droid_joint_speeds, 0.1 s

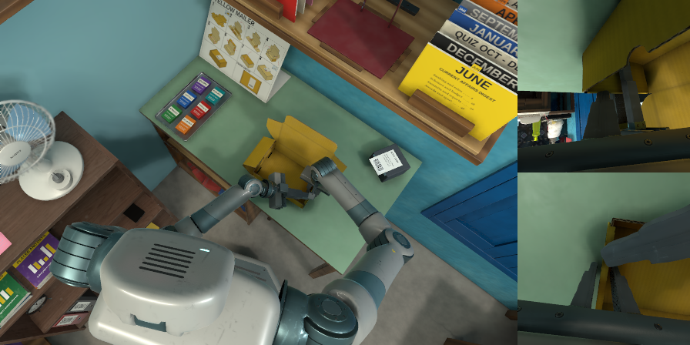R joints 39 30 -70 82 48 -76 67, 551 -201 26, 0 0 -100, 30 96 0, 24. L joints 9 0 -35 83 49 -48 -55, 503 -180 89, 26 -81 -53, 95 31 0, 0. Torso joints 922. Base. Camera 90 -107 1369, 33 10 -94, 30 -96 0

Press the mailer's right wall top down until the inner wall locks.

[0.00, 0.00, 0.00, 0.01, 0.00, 0.00, 0.01, 0.81, -0.01, 0.01, 0.01, 0.19, -0.10, -0.12, 0.15, 1.00, 0.000, 0.000, 0.000, 0.00]
